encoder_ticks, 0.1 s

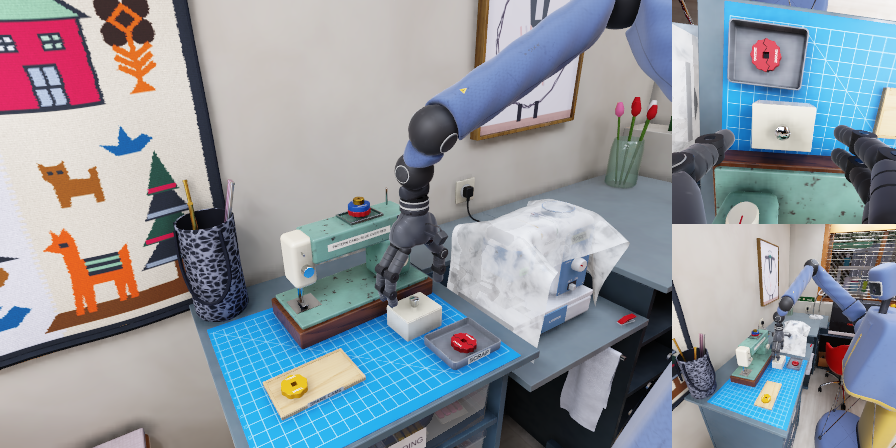R joints 132 11 -120 115 -54 28 98, 621 69 945, 0 0 -100, -8 100 0, 119, tips 0 -72 177, 15 70 178, -15 71 178. Torso joints 537. Camera -26 539 1447, 84 -38 -40, -44 -90 -7
3544,2170,681,3360,1436,2368,3165,119,0,-72,177,15,70,178,-15,71,178,537

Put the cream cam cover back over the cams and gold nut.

3538,2169,679,3362,1437,2361,3166,120,0,-72,177,15,71,178,-15,71,178,537
